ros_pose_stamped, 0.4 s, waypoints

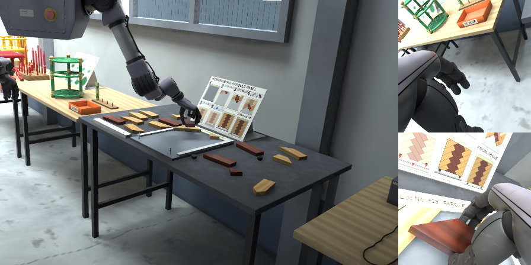R 341 -566 82, 1 -6 -100, 18 -98 7, 44, tips 15 18 124, 23 77 126, 5 77 125, -12 43 56, -28 40 50. L 290 327 144, 0 0 -100, -100 0 0, 60, tips 15 -9 124, 24 -84 125, 5 -84 125, -14 -85 122, -36 -85 110. Base. Camera -1481 -641 613, 95 1 -30, 4 -100 7
right_pose: {position: {x: 0.3406, y: -0.5665, z: 0.0818}, orientation: {x: 0.995, y: 0.091, z: 0.003, w: 0.033}}
right_gripper: {position: 0.0443}
right_thumb: {thumb_x: 0.0146, thumb_y: 0.0178, thumb_z: 0.1243}
right_index: {index_x: 0.0232, index_y: 0.0770, index_z: 0.1255}
right_middle: {middle_x: 0.0050, middle_y: 0.0772, middle_z: 0.1252}
right_ring: {ring_x: -0.0118, ring_y: 0.0428, ring_z: 0.0557}
right_little: {little_x: -0.0277, little_y: 0.0401, little_z: 0.0504}
left_pose: {position: {x: 0.2897, y: 0.3273, z: 0.1445}, orientation: {x: 0.707, y: -0.707, z: 0.001, w: 0.001}}
left_gripper: {position: 0.0600}
left_thumb: {thumb_x: 0.0152, thumb_y: -0.0091, thumb_z: 0.1242}
left_index: {index_x: 0.0239, index_y: -0.0842, index_z: 0.1254}
left_middle: {middle_x: 0.0050, middle_y: -0.0840, middle_z: 0.1253}
left_ring: {ring_x: -0.0142, ring_y: -0.0849, ring_z: 0.1217}
left_little: {little_x: -0.0360, little_y: -0.0849, little_z: 0.1096}
base: {forward: 0.0000, left: 0.0000, turn_left: 0.000}

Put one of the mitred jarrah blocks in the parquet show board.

right_pose: {position: {x: 0.3215, y: -0.6280, z: 0.0761}, orientation: {x: 0.999, y: 0.003, z: 0.001, w: 0.036}}
right_gripper: {position: 0.0298}
right_thumb: {thumb_x: 0.0160, thumb_y: 0.0367, thumb_z: 0.1209}
right_index: {index_x: 0.0222, index_y: 0.0674, index_z: 0.1243}
right_middle: {middle_x: 0.0050, middle_y: 0.0676, middle_z: 0.1230}
right_ring: {ring_x: -0.0117, ring_y: 0.0429, ring_z: 0.0556}
right_little: {little_x: -0.0273, little_y: 0.0393, little_z: 0.0510}
left_pose: {position: {x: 0.2898, y: 0.3276, z: 0.1442}, orientation: {x: 0.707, y: -0.707, z: 0.000, w: 0.000}}
left_thumb: {thumb_x: 0.0147, thumb_y: -0.0096, thumb_z: 0.1239}
left_index: {index_x: 0.0237, index_y: -0.0843, index_z: 0.1254}
left_middle: {middle_x: 0.0050, middle_y: -0.0839, middle_z: 0.1253}
left_ring: {ring_x: -0.0141, ring_y: -0.0852, ring_z: 0.1217}
left_little: {little_x: -0.0364, little_y: -0.0844, little_z: 0.1089}
base: {forward: 0.0001, left: -0.0001, turn_left: 0.000}
